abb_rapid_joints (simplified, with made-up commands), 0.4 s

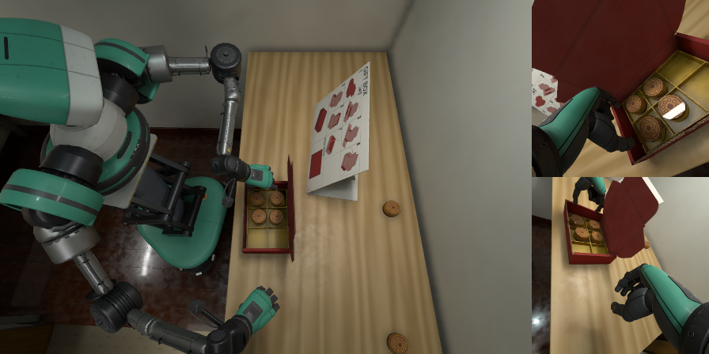R joints 44 41 -7 83 72 -94 -50, 550 -326 929, 1 0 -100, 50 86 0, 20, tips 15 29 124, 21 64 125, 4 64 125, -13 65 122, -27 67 109. L joints 91 26 -98 108 45 -90 90, 489 31 876, -3 15 -99, -99 -13 1, 44, tips 15 -6 125, 15 -87 125, 6 -43 74, -10 -40 66, -22 -39 59. Torso joints 240. Base. Camera 597 -298 1758, -11 39 -92, 98 21 -3
T_ROB_R: MoveAbsJ [44.4,40.5,-7.3,82.8,72.4,-94.4,-50.4], v10, fine, tool0;
T_ROB_R: g_MoveTo 19.6;
T_ROB_R: Set_thumb [14.8,29.5,124.5];
T_ROB_R: Set_index [21.1,64.3,125.2];
T_ROB_R: Set_middle [4.4,63.8,125.3];
T_ROB_R: Set_ring [-12.8,64.5,121.8];
T_ROB_R: Set_little [-27.3,66.9,109.1];
T_ROB_L: MoveAbsJ [91.3,25.7,-98.2,107.8,44.9,-90.4,90.3], v10, fine, tool0;
T_ROB_L: g_MoveTo 44.0;
T_ROB_L: Set_thumb [15.0,-6.3,124.5];
T_ROB_L: Set_index [14.7,-87.4,125.4];
T_ROB_L: Set_middle [6.2,-43.3,74.0];
T_ROB_L: Set_ring [-9.7,-40.3,65.8];
T_ROB_L: Set_little [-21.7,-39.1,59.4];
Set_torso [240.5];
Set_base [0.0,0.0,0.0];

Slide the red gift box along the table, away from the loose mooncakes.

T_ROB_R: g_MoveTo 19.9;
T_ROB_R: Set_thumb [14.9,28.8,124.5];
T_ROB_R: Set_index [21.1,63.9,125.1];
T_ROB_R: Set_middle [4.4,63.6,125.1];
T_ROB_R: Set_ring [-12.8,64.6,121.8];
T_ROB_R: Set_little [-27.3,67.0,109.1];
T_ROB_L: MoveAbsJ [90.8,25.1,-98.2,107.0,44.9,-93.5,93.0], v30, fine, tool0;
T_ROB_L: g_MoveTo 43.7;
T_ROB_L: Set_thumb [14.9,-6.6,124.5];
T_ROB_L: Set_index [14.8,-87.6,125.4];
T_ROB_L: Set_middle [6.2,-43.3,74.1];
T_ROB_L: Set_ring [-9.7,-40.2,65.2];
T_ROB_L: Set_little [-21.4,-39.4,59.3];
Set_base [0.1,0.0,0.0];
